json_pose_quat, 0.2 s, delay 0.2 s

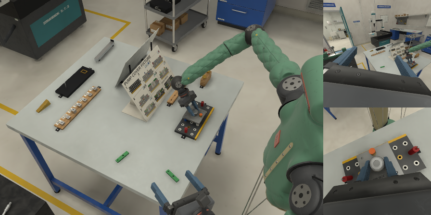R 498 -519 77, -54 33 -77, 53 85 0, 39. L 527 305 693, 65 -76 -7, -74 -61 -30, 110. Base. Camera 468 743 1491, 12 -66 -74, -99 -15 -3
{"right": {"position": [0.498, -0.519, 0.077], "rotation": [0.324, -0.259, -0.905, -0.092], "gripper": 0.039}, "left": {"position": [0.527, 0.305, 0.693], "rotation": [0.187, 0.612, -0.402, 0.655], "gripper": 0.110}, "base": [0.000, 0.000, 0.000]}

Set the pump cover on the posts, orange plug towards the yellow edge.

{"right": {"position": [0.498, -0.518, 0.072], "rotation": [0.323, -0.259, -0.906, -0.092], "gripper": 0.029}, "left": {"rotation": [0.188, 0.612, -0.402, 0.655]}}
